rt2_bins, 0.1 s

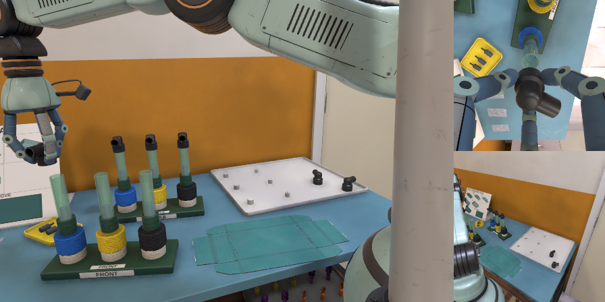R 481 475 256, 0 -2 -100, -71 71 -2, 27, tips 0 -22 146, 19 11 146, -18 10 146. Base. Camera -154 449 406, 82 -50 -28, -53 -85 -3

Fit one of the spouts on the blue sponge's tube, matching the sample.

0 128 128 127 128 128 128 232 128 126 128 131 130 130 126 129 130 128 128 128
